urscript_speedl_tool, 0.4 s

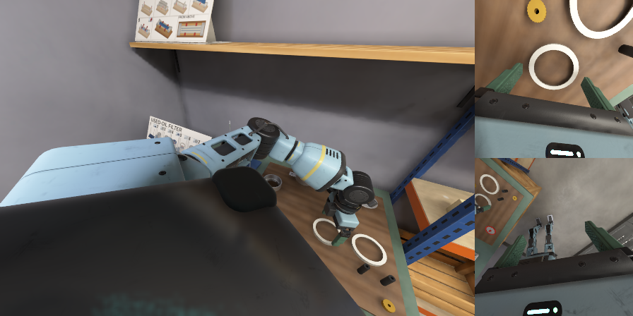R 460 116 -151, 1 100 0, 44 -1 -90, 110. L 337 548 299, 0 100 0, -15 0 -99, 110. Base. Head 64 38. Camera 599, 0 62 79, 100 0 0

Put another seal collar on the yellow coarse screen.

speedl(in_tool([0.000, 0.000, 0.000, 0.00, 0.00, 0.00]), a=5) # right
rq_move(0) # right
speedl(in_tool([-0.001, 0.000, 0.060, 0.00, 0.00, 0.00]), a=5) # left
rq_move(0) # left
set_base([0.000, 0.000, 0.000])
set_head([0.00, 0.00])
